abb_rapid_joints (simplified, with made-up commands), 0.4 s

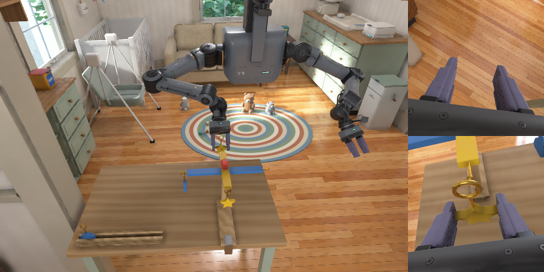R joints 73 61 -88 133 -50 -64 -44, 509 -218 207, 82 0 -57, 0 -100 0, 56. L joints 10 66 -22 119 -40 -62 -69, 529 425 157, 71 32 -63, 41 -91 0, 52. Torso joints 389. Base. Camera 1429 -310 937, -81 1 -58, 4 100 -3
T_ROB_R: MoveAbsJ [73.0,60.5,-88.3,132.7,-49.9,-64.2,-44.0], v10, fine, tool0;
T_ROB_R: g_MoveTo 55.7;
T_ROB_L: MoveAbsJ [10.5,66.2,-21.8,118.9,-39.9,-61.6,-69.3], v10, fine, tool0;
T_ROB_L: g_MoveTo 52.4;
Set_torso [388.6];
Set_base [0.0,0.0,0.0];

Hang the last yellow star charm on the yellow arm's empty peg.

T_ROB_R: MoveAbsJ [73.5,60.0,-96.6,125.3,-27.4,-61.5,-62.3], v150, fine, tool0;
T_ROB_R: g_MoveTo 45.7;
T_ROB_L: MoveAbsJ [10.5,66.2,-21.8,118.9,-39.8,-61.6,-69.4], v10, fine, tool0;
Set_base [0.0,-0.1,0.0];
